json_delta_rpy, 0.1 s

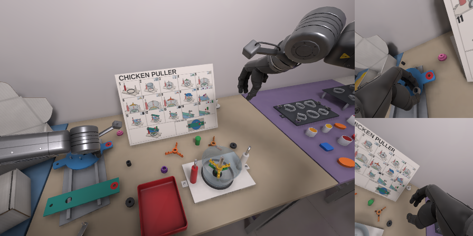R 521 -180 286, 5 1 -100, 98 18 5, 24, tips 15 27 125, 24 67 125, 6 66 126, -10 40 66, -21 39 59. L 420 363 37, 3 4 -100, -64 -77 -6, 14, tips 16 -31 123, 23 -62 125, 6 -60 125, -10 -40 60, -21 -40 54. Base. Camera 86 8 546, 75 6 -66, 8 -100 0

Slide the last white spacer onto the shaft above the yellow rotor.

{"left": {"position": {"x": 0.2, "y": -1.9, "z": 6.0}, "grip": 0.00}}
